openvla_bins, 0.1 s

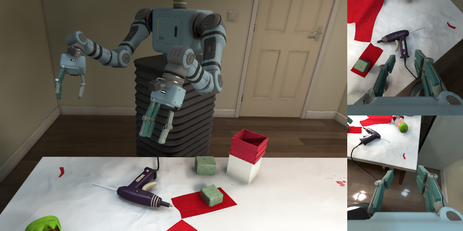R -363 -79 858, 5 92 -40, -96 -6 -27, 58. L -54 53 699, -32 95 2, -81 -28 52, 48. Camera 485, 5 -91 -42

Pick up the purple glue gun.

128 134 131 128 128 128 124 128 134 131 128 128 128 101
